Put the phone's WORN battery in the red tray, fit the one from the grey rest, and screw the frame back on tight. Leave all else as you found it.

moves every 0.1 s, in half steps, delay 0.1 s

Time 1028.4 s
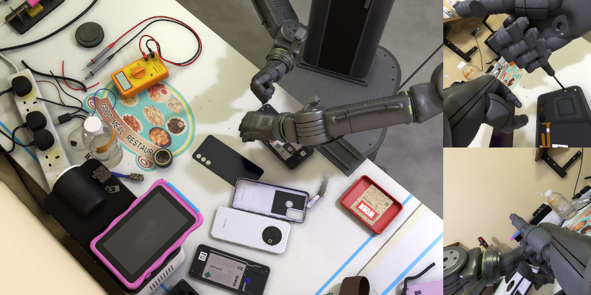C567 R521814406517493402403484485000t559578567i519536549m505534543r490533539l477530541e510816521 L510836401480598507592521468006t513474604i513447605m506463563r492466555l482467550e610780402

R480504498499566498500e578516448
R480504500499562498500
R481504501497556499500
R484504504497548499500
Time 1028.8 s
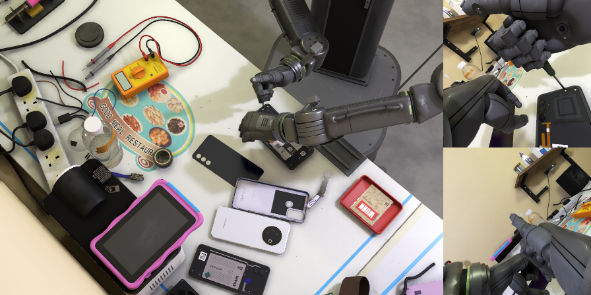C567 R516814405481494402403484520000t559578567i519536549m505534543r490533539l477530541e523818513 L510836401480598507592521468006t513474604i513447605m506463563r492466555l482467550e610780402

R487502505497538499500e539500458
R493498503497524499500e517500469
R496494500e505500481
R498490501e502502490
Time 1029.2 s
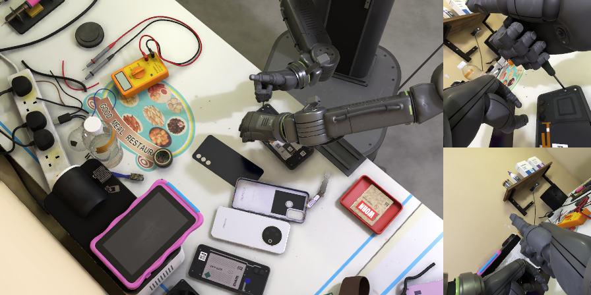C567 R514814406465493407408484536000t559578567i519536549m505534543r490533539l477530541e528818508 L510836401480598507592521468006t513474604i513447605m506463563r492466555l482467550e610780402

R499488503e502500495
Re501500497
hold
hold
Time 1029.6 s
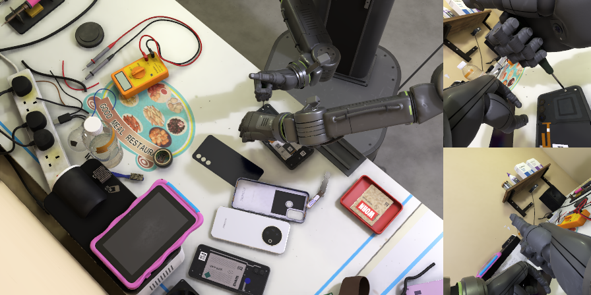C567 R514812406464493407408485537000t559578567i519536549m505534543r490533539l477530541e528818507 L510836401480598507592521468006t513474604i513447605m506463563r492466555l482467550e610780402

hold
R513496501500458500500
R529494501500416500500
R540496507500384500500e325478580
R544498516500374500500e294456558
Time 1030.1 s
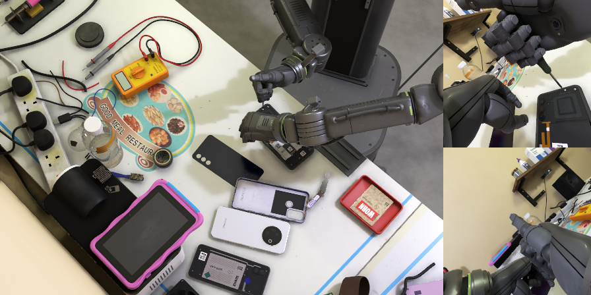C567 R518812405501492400401484501000t559578567i519536549m505534543r490533539l477530541e513817516 L510836401480598507592521468006t513474604i513447605m506463563r492466555l482467550e610780402

R542500523500370500500
R541500531500368500500
R534500535501368502500
R526502541501368502500
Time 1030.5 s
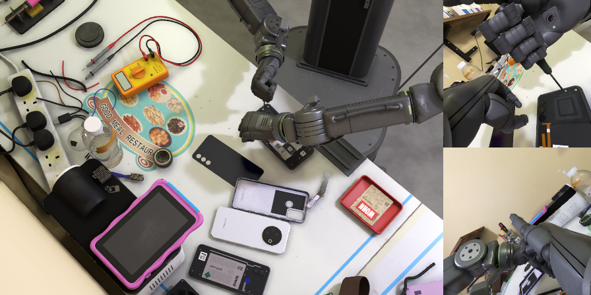C567 R528811410570490429428483432000t559578567i519536549m505534543r490533539l477530541e477804517 L510836401480598507592521468006t513474604i513447605m506463563r492466555l482467550e610780402

R510506544503370503500
R498508546504370505500
R490508548504370505500
R485510547505374507500
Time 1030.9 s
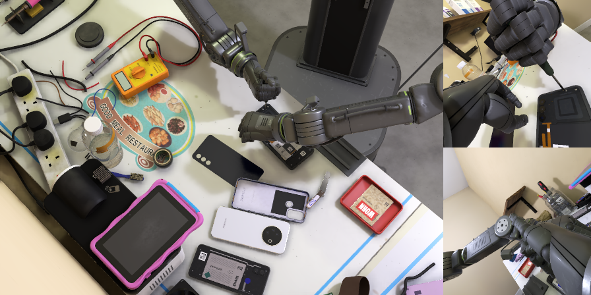C567 R531811419599490495493482402000t559578567i519536549m505534543r490533539l477530541e455782495 L510836401480598507592521468006t513474604i513447605m506463563r492466555l482467550e610780402

R487510536505408507500
R491508521503448507500
R498504510
R502504504
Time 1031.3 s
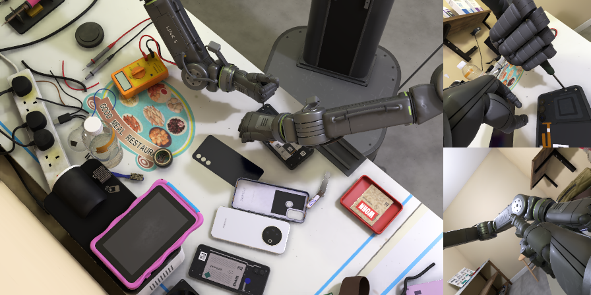C567 R529813425594492534533485407000t559578567i519536549m505534543r490533539l477530541e454777483 L510836401480598507592521468006t513474604i513447605m506463563r492466555l482467550e610780402

R503504501
hold
R503502501
hold
